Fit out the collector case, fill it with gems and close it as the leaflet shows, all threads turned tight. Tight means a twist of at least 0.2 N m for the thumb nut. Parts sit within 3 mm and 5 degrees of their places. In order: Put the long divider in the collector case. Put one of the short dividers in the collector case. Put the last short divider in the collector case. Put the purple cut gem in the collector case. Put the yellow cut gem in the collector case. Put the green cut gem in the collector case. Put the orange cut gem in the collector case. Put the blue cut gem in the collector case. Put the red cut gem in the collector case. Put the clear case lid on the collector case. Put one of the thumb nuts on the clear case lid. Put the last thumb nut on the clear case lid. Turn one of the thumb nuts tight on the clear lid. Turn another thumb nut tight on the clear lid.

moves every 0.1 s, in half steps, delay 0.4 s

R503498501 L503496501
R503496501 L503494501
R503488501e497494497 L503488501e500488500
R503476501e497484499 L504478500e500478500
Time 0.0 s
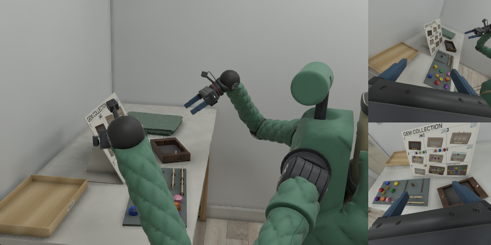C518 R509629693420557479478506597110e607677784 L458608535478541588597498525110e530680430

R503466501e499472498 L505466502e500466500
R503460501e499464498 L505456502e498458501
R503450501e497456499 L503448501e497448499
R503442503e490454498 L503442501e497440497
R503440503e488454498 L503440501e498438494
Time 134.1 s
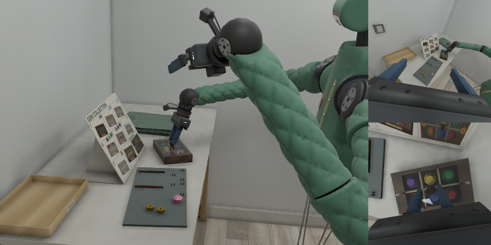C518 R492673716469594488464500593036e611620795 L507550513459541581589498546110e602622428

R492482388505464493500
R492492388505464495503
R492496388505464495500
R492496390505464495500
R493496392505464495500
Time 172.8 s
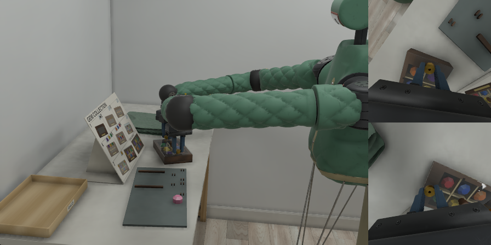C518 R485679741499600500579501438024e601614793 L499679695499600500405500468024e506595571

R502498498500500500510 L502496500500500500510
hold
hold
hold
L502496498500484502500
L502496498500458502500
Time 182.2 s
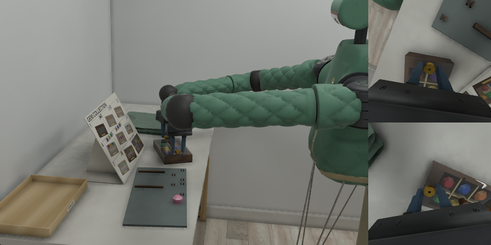C518 R485679741499600500579501438034e601615792 L499679695499600500403499474034e506595571

R502496498502404502500 L502496498500384500500
R504496497502390500500 L502496498500384500500
R502496498502384500500 L502498498502382500500
R502496498502384500500e487492496 L502498498502384500500
R502496498502382502500 L502498498500382500500
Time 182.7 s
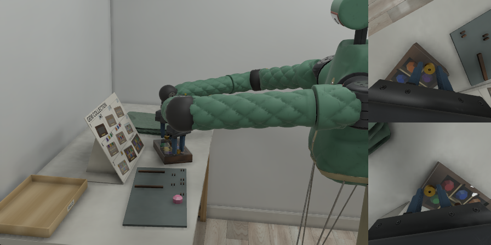C518 R485679741499600499593501462034e601613793 L499679695499600499439499421034e506596571

R502496498502382502500 L502496498500384500500
R502496498500386500500 L504496499500386502500
R502496498502384500500 L502496498500384502500
R502496498502386500500 L502496498500386500500
R502496498502386500500e487492496 L502498498502384500500
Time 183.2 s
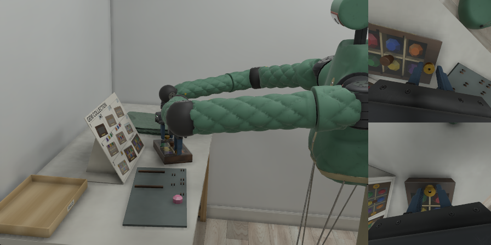C518 R485680741499600500581501559034e601611793 L499679695500600499539499408034e507600570

R502496498500384500500 L502498500502384500500
R502496498500386502500 L502496498500386500500
R502496498502386502500 L502496498500386500500
R502496500502382502500 L504498497500382500500
R502496498502386500500 L504498499500386500500
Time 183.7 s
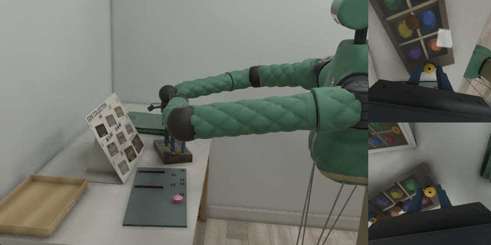C518 R485680741499600500490500599034e600609793 L499679695501600500599499487034e507604569

R502496498502384500500e485494495 L502496500500384502500
R502496498502386500500 L502496498500386502500
R502496500502384500500 L502496498500384500500
R502496498500384500500 L502498498500384500500
R502494498500382500500 L502498498500384500500
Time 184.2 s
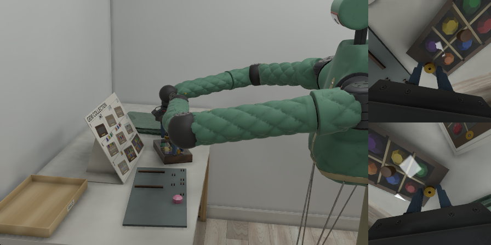C518 R485680741499600500409499542034e600607794 L499679695501600501562499579034e508610568

R502496498502386500500 L502498498500386500500
R502496498502386502500e489494496 L502496498500396500500
R502498498502386500500 L502496500500414500500
R502496500502396500500 L502498498500442502500
R504496497502412500500 L502498498500472502500
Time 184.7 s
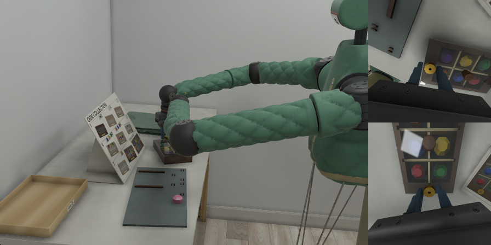C518 R485680741499600500419499442034e599605794 L499679695500600501463499593034e510616568

R502496498500440500500 L502496498500492500500
R502496498500472500500
hold
hold
R502496498500500500483 L502496498502500500483
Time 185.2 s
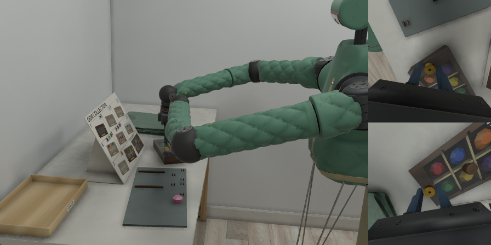C518 R485680741499600500505500400034e599603794 L499679695499600500414499551034e511621568

hold
L502498498500500500500
hold
hold
hold
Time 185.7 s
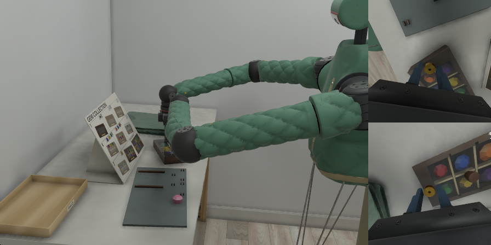C518 R485680741499600500512500401034e599603794 L499679695499600501414499551024e511621568

L504498497500500500490
R502496498500502500490
hold
hold
hold
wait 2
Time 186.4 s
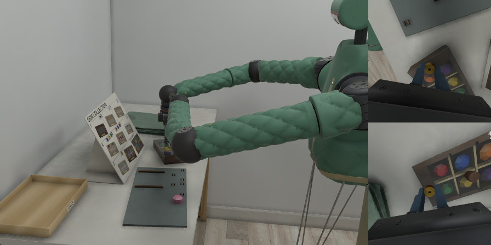C518 R485680741499600500512500401024e599603794 L499679695499600501414499551024e511621568

R502496498500526500500
R502496498500558500500 L502498500500506500500
R502496498500588500500 L502498500500528500500
R502496498500604500500e486508492 L502498500500556502500
R502496498498614500500 L502498498500586502500
R502496498498614500500 L502498498500604502500
R502496498498616500500 L502498498500614502500
R501496496498614500500 L502498498500614502500
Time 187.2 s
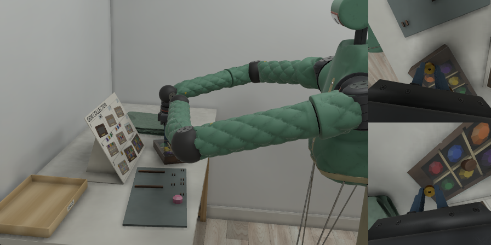C518 R485680741499600500466500406024e599604794 L499679695499600501421499562024e511620568

R501496496498618500500e491512494 L502498498500618502500
R501496496498616500500 L504498497500616502500
R501496496498616500500 L504498497500614502500
R502496498498616500500 L502498498500616502500
R502496498498616500500 L502498498498618502500
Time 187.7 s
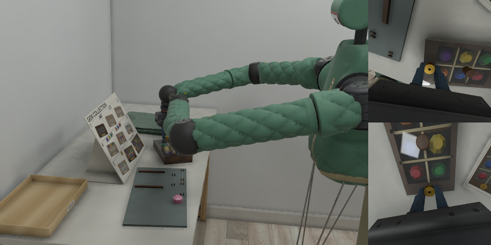C518 R485680741499600501404500471024e599605794 L499679695500600501494499600024e509614568

R502496498498616500500e491508494 L502498498500616502500
R502496498498618500500 L502498498500616502500
R502496498498616500500 L502498498500614502500
R502496498498614500500 L502498498500616502500
R502496498498616500500 L502498498500616502500
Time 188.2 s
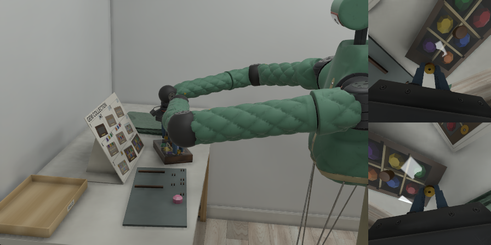C518 R485680741500600500426500568024e599608793 L499679695500600501583499555024e508607569

R502496498498616500500 L500498498500616502500
R500496498498616500500 L500498498500616502500
R500496498498614500500e493514493 L500498498500614502500
R502496498498616500500 L500498498500614502500
R502496500498616500500 L500498498501616504500
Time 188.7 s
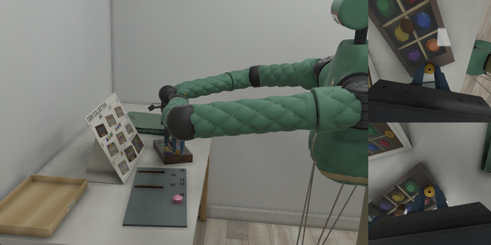C518 R485680741500600500532500595024e600610793 L499679695501600501585500447024e507602570

R502496498498614500500 L502498498500616502500
R502496498498616500500e493512493 L502498498500618502500
R502496498498610500500 L502498498500614502500
R502496498498598500500 L502498498500614502500
R502496498498576500500 L502498498500612502500
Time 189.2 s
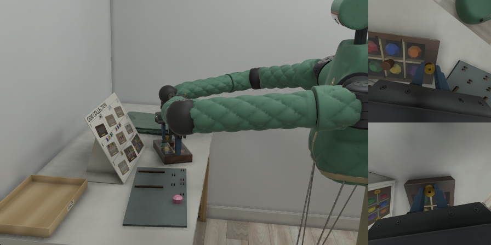C518 R485680741500600500598501520024e601613793 L499679695500600500496500400024e506598571

R502496498500542500500 L502498498500596502500
R502496498500518500500 L502498498500578502500
L502498498500544502500
hold
hold
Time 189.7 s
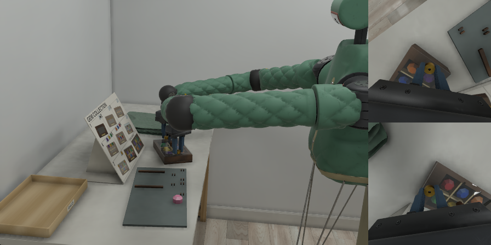C518 R485680741499600500580501441024e601614792 L499679695500600500413500450024e506595571

hold
R502496498500500500510 L502498498500500502510
hold
hold
hold
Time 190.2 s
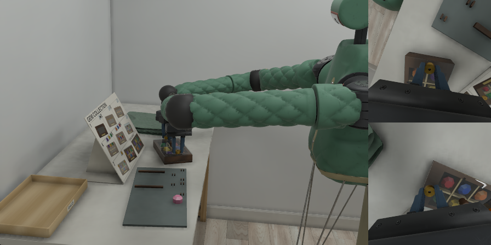C518 R485680741499600500578501438024e601614792 L499679695500600501403500475024e506594571

hold
hold
L504496499500484500500
L504496499500458500500
R504496497500484502500 L502496498500428500500
R504496497500458502500 L502496498500406500500
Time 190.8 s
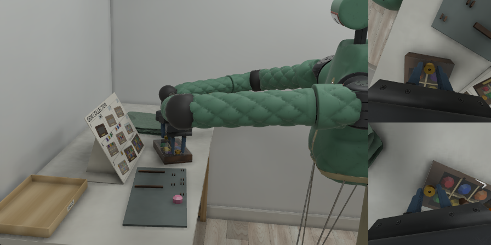C518 R485680741499600500578500438034e601614792 L499680695499600501403499475034e506594571

R502496500500428500500 L502496498500392500500
R502496498502404500500 L502498498500384500500
R502496498502390500500e487494496 L502498498500382500500
R502496498500384502500 L502498498502384500500
R502496498500384502500 L502496498502386500500
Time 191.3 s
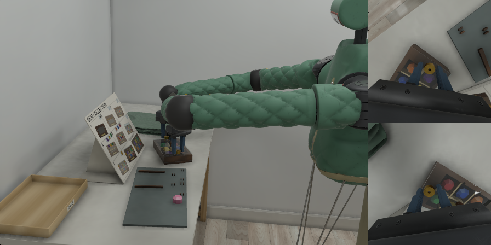C518 R485680741499600499592501462034e601614793 L499679695499600500439499421034e506596571

R502496498502384502500 L502496498500384500500
R502496498502384500500e485494495 L504496497500382500500
R502496498502382500500 L504498497500382500500
R502496498500384502500 L502498498500384500500
R504498497500386500500 L500496498500386500500
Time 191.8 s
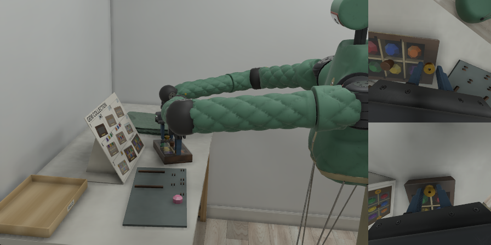C518 R485680741499600499587502550034e601612793 L499679695500600500527500404034e507599570

R502496500502384500500 L502496498500384500500
R502494498502386502500e485494495 L502498498502386500500
R502496498500384502500 L502498500502384500500
R502496498500384500500 L502496500500384500500
R502496498500384500500 L504496499500384500500
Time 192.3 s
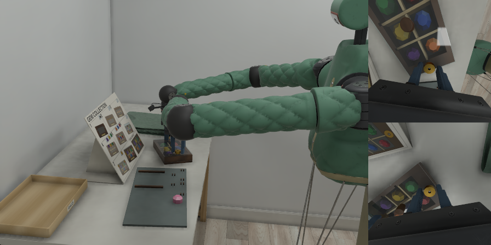C518 R485680741500600499501501600034e600609793 L499679695501600500597499476034e507603570

R502496498500386502500 L504498497500386500500
R502496498502384502500e485492495 L502496498500384500500
R502496498502384502500 L502496498500384500500
R502494498502384500500 L502498498500384500500
R502496500502386500500 L502498498500386500500
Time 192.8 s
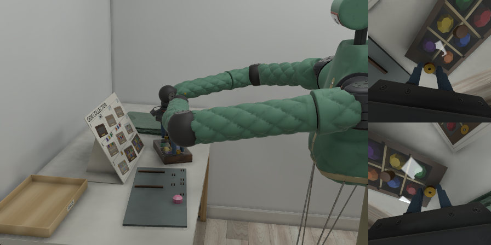C518 R485680741499600499409500542034e600607794 L499680695501600501562499578034e508609568

R502496498500382500500 L502496500500384500500
R502498498500384500500 L502496500500384500500
R502496498502384500500 L502498498500392500500
R502496498502382502500 L502498498500410500500
R502496498500394502500e485492495 L502496498500440500500
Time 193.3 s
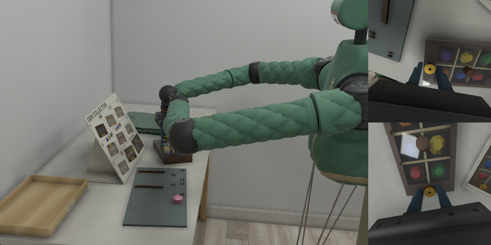C518 R485680741499600500412499452034e599605794 L499679695500600501474499597034e509614568

R502496500500414500500 L502496498500472500500
R502494500502442500500
R502496498502472500500
R502496498
hold
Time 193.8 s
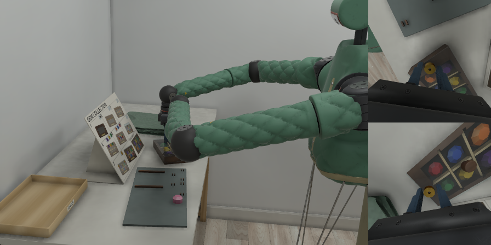C518 R485680741499600500493500400034e599603794 L499679695499600501414499552034e511620568

R502496498500502500481 L502496500500500500481
R502496498
hold
hold
hold
hold
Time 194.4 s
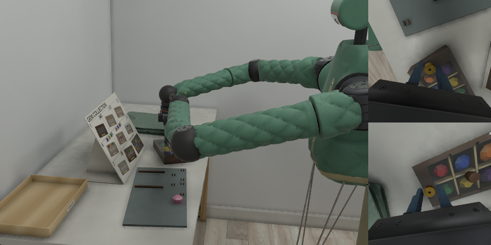C518 R485680741499600500512500401034e599602794 L499679695499600501414499551034e511620568

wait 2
R502496498500524500500
R502496498498552500500
R502496498498580500500
R502496498498596500500 L502498498500506500500
R502496498498604500500 L502498498500528500500
R502496498498606500500 L502496498500556500500
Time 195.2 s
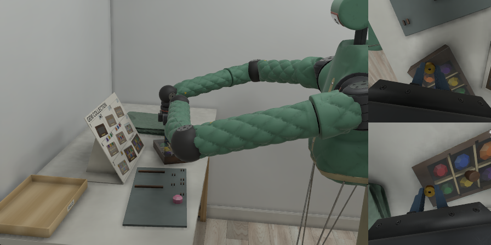C518 R485680741499600500506500400024e599602794 L499679695499600501414499551024e511620568

R502496498498604502500 L502496498500584500500
R502496498498606502500e491510494 L504496497500604502500
R501496496498608502500 L504496497500612502500
R502496498498606502500 L502496498500614502500
R502496498498606502500 L502496498500616502500
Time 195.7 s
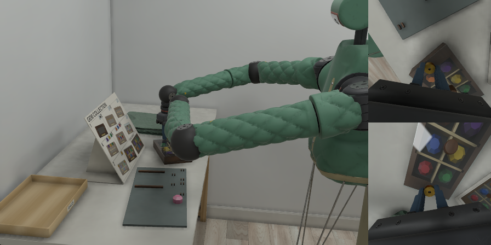C518 R485680741499600501424500435024e599605794 L499679695500600501430499572024e510617568

R502496498498604502500 L502496498500612502500
R502496498498604502500e491510494 L502496498500612502500
R502496498498604502500 L502496498500612502500
R502496498498604502500 L502496498500612502500
R502496498498604500500 L502496498500612502500
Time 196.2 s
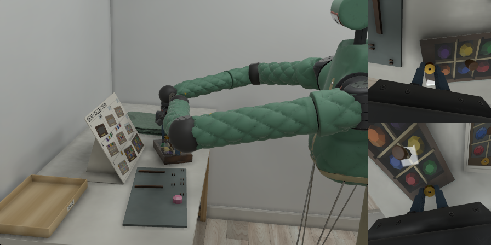C518 R485680741499600501401499516024e599606794 L499679695500600501514499599024e509612568

R502496498498606500500 L502496498500616502500
R502496498498604500500 L502496498500614502500
R502496498500604500500e488512492 L502496498500612502500
R502496498500608500500 L502496498500614502500
R502496498498608500500 L502496498501614504500
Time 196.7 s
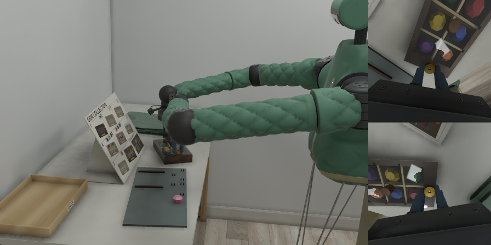C518 R485680741500600500455499589024e600608793 L499680695500600501592499540024e507606569

R502496498498606500500 L502496498501614504500
R502496498500608500500 L502496498500614502500
R501496496500608500500e488512492 L502496498500614502500
R499496496498606500500 L502496498500614502500
R501496496498606500500 L502496500500616502500
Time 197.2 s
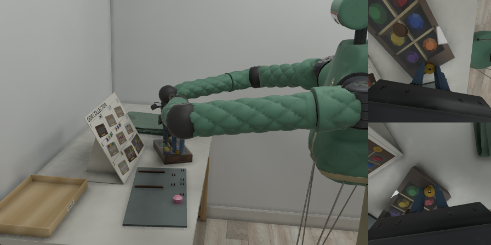C518 R485680741500600500545500589025e600610793 L499680695500600501582500443024e507601570

R501496496500590500500 L504496499500616500500
R501496496500570502500 L504496499500616500500
R499496496498540502500 L502496500500614500500
L502496500500612502500
R502496498 L504496499500598502500
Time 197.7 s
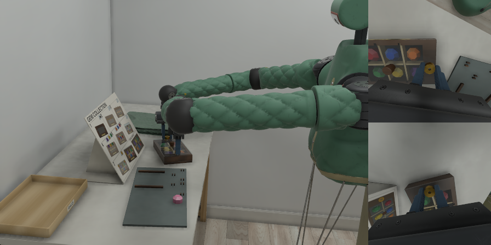C518 R485680741500600500599500515026e601612793 L499680695499600501494501400025e506598570

L504494499500576500500
L504496499500544500500
hold
L504496499
hold
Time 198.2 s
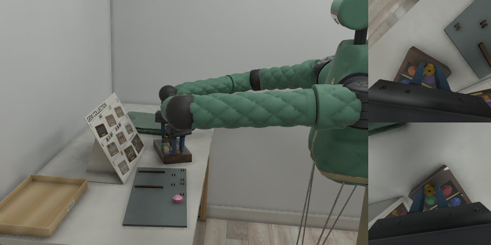C518 R485680741499600499598501483026e601614793 L499680695499600501414500449027e506595570

R502496498500502500514 L502496500500500500514
hold
hold
hold
R502494498 L502494498
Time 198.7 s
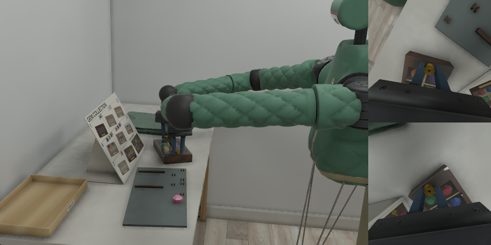C518 R485680741499600499598501482026e601614793 L499680695499600501406499467026e506594571

R502488498 L502488498
R502478498 L502478498
R502460500 L502462498
R502444502503500504520 L504444497502500502520
R508428513506500511500e512472512 L515428493510500508500
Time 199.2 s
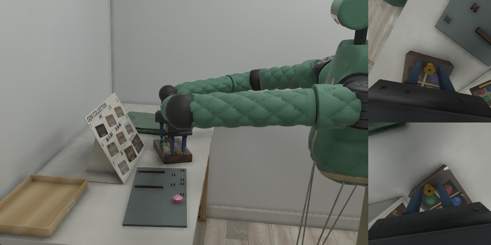C518 R485680741499600499598501482040e601614793 L499679695499600501406500467040e506594571

R517420527507500519500 L530420488515500516500
R524420540508500523500 L544422484518500519500
R526432544508500523500 L548432483517500517500
R526448542507500519500 L544446484515500514500
R520460533507500515500 L534462488512500510500
